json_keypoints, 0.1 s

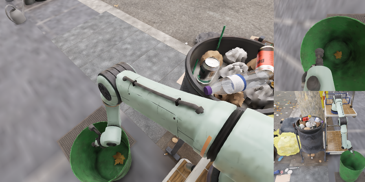R 773 162 535, 48 52 -71, 49 -83 -27, 40. Camera 420 77 1368, 44 -34 -83, -69 -72 -7
{"arm": {"points": [715.9, 100.6, 620.6, 758.7, 187.3, 543.5, 788.3, 137.7, 527.4]}}

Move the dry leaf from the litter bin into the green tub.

{"arm": {"points": [711.7, 97.0, 636.4, 754.6, 183.8, 559.4, 784.2, 134.1, 543.3]}}
